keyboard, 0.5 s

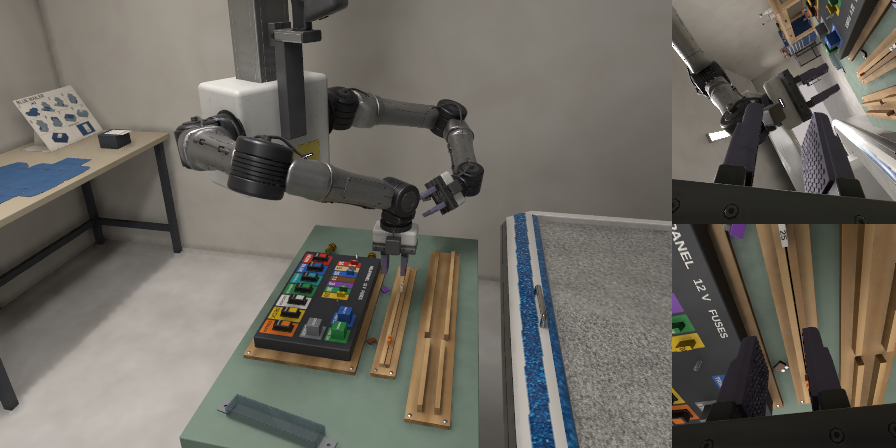R 120 593 984, 0 100 0, 97 0 -24, 30. L 218 526 1177, -77 14 -62, 48 77 -42, 33. Base. Camera 705, -1 44 90, 100 2 0

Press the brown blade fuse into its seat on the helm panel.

R> a6 f7 s32 i5 q25 j8 z4
